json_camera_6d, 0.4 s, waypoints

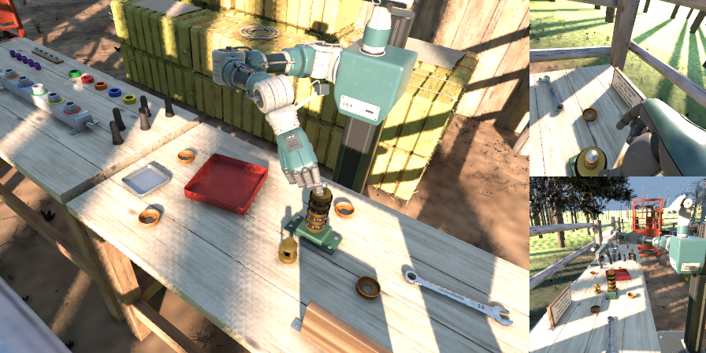R 118 13 790, 37 68 64, 12 64 -76, 43, tips 15 5 125, 15 82 126, 6 43 73, -10 40 65, -21 39 59. Base. Camera 731, 5 -76 -65
{"arm": {"position": [0.118, 0.013, 0.790], "rotation": [0.920, -0.359, -0.155, 0.123, 0.642, -0.756], "gripper": 0.043, "thumb": [0.015, 0.005, 0.125], "index": [0.015, 0.082, 0.126], "middle": [0.006, 0.043, 0.073], "ring": [-0.010, 0.040, 0.065], "little": [-0.021, 0.039, 0.059]}, "base": [0.000, 0.000, 0.000]}

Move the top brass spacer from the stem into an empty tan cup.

{"arm": {"position": [0.138, 0.031, 0.836], "rotation": [0.866, -0.331, -0.375, -0.084, 0.644, -0.761], "gripper": 0.041, "thumb": [0.015, 0.009, 0.124], "index": [0.015, 0.086, 0.126], "middle": [0.006, 0.043, 0.075], "ring": [-0.010, 0.040, 0.066], "little": [-0.021, 0.039, 0.059]}, "base": [0.000, 0.000, 0.000]}
